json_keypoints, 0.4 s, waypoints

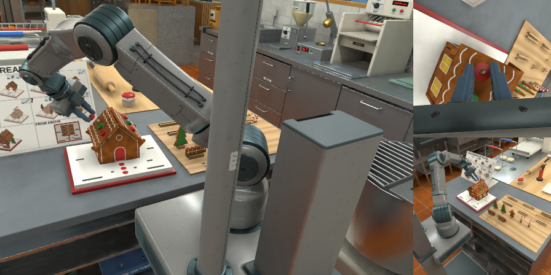R 593 229 151, 21 -59 -78, 46 -64 61, 21. Base. Camera -429 406 603, 75 -47 -46, -50 -87 8
{"arm": {"points": [568.4, 299.4, 244.9, 583.8, 241.9, 138.7, 602.7, 215.6, 163.6]}, "base": [0.0, 0.0, 0.000]}

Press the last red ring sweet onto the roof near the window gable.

{"arm": {"points": [562.7, 293.0, 243.1, 579.4, 233.8, 138.5, 595.9, 210.8, 160.3]}}
